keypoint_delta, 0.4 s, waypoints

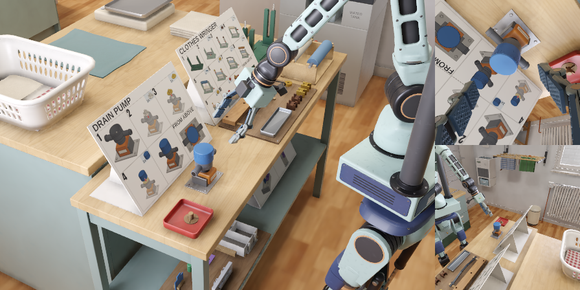R 25 832 1202, -49 87 10, 47 36 -81, 85. Camera 1051, 0 60 80, 100 0 0

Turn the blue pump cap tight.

done
